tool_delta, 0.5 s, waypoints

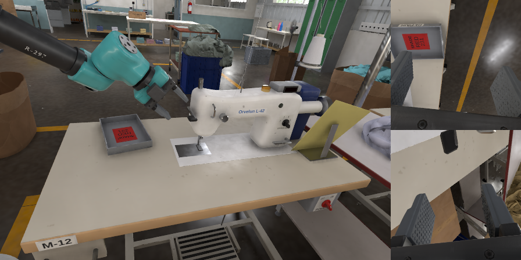R -37 242 555, 70 69 20, 65 -73 20, 58. L -467 88 854, 0 100 0, -25 0 97, 94. Camera 1281, 4 49 87, 100 -9 0

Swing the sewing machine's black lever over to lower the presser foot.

R493497480500501501536
